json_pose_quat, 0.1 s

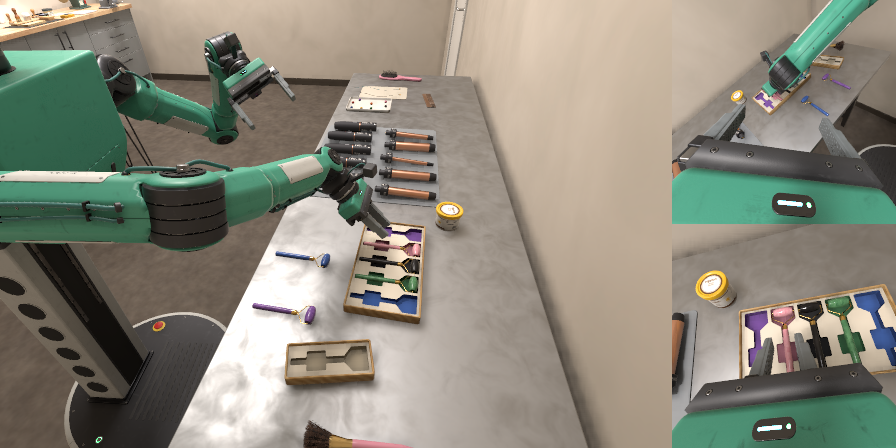R 764 64 76, 69 -11 -72, -15 -99 0, 31. L 487 227 302, 63 -59 -51, -78 -48 -40, 110. Camera 709 -615 630, -7 78 -63, 100 7 -2
{"right": {"position": [0.764, 0.064, 0.076], "rotation": [0.029, 0.925, -0.072, 0.373], "gripper": 0.031}, "left": {"position": [0.487, 0.227, 0.302], "rotation": [0.065, 0.708, -0.503, 0.491], "gripper": 0.110}}

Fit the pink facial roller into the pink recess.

{"right": {"position": [0.757, 0.065, 0.128], "gripper": 0.062}, "left": {"rotation": [0.064, 0.708, -0.504, 0.491]}}
